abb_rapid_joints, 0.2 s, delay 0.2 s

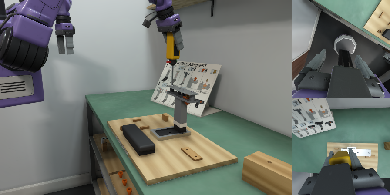R joints 158 4 2 84 7 -58 25, 623 -268 365, 42 -4 -91, -11 -99 -1, 46. L joints 143 51 74 128 95 111 -143, 319 140 339, 0 0 -100, 0 -100 0, 94. Torso joints 705. Base. Camera -58 -896 380, 62 74 -24, 77 -64 0
T_ROB_R: MoveAbsJ [157.7,4.4,2.0,83.7,6.8,-58.0,25.3], vmax, fine, tool0;
T_ROB_R: g_MoveTo 46.1;
T_ROB_L: MoveAbsJ [143.2,50.6,73.6,127.9,95.2,111.4,-143.3], vmax, fine, tool0;
T_ROB_L: g_MoveTo 94.0;
Set_torso [704.9];
Set_base [0.0,0.0,0.0];

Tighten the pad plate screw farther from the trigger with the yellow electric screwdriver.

T_ROB_R: MoveAbsJ [157.8,5.5,3.1,82.6,6.7,-60.0,23.0], vmax, fine, tool0;
T_ROB_R: g_MoveTo 32.8;
T_ROB_L: MoveAbsJ [143.3,50.7,73.7,128.1,95.3,111.4,-143.2], vmax, fine, tool0;
Set_base [0.1,0.0,0.0];
